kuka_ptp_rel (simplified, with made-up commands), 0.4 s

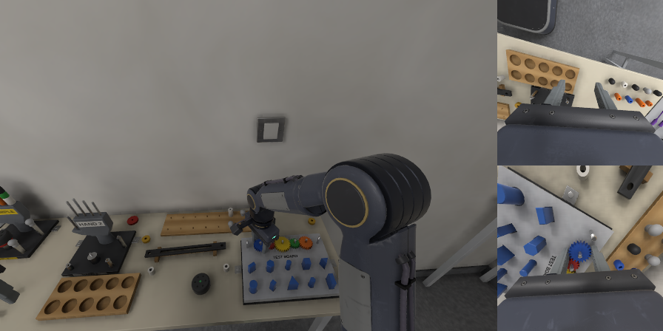R joints -37 37 -22 104 -8 48 83, 435 -82 43, 0 0 -100, 85 53 0, 42. L joints 55 4 8 94 -15 68 -34, 286 534 152, 0 0 -100, -15 99 0, 57. Torso joints 410. Base. Camera 59 -7 659, 79 -8 -60, -9 -100 0

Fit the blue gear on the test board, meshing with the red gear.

R: PTP_REL {A1 -0.02, A2 0.16, A3 -0.03, A4 0.04, A5 -0.05, A6 -0.15, A7 0.07}
R: GRIP(53.0)
